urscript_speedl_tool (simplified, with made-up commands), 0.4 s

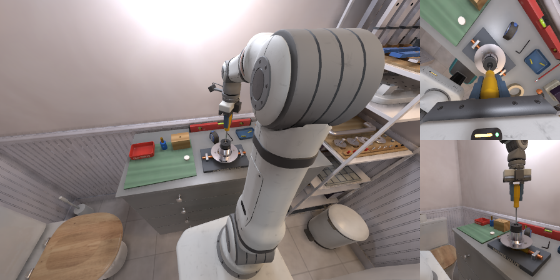R 81 402 513, 0 100 0, 49 0 87, 27. Base. Camera 664, 0 70 71, 100 0 0

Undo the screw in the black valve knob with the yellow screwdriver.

speedl(in_tool([0.001, 0.002, 0.000, 0.02, 0.00, -2.18]), a=5)
rq_move(255)
set_base([0.000, 0.000, 0.000])
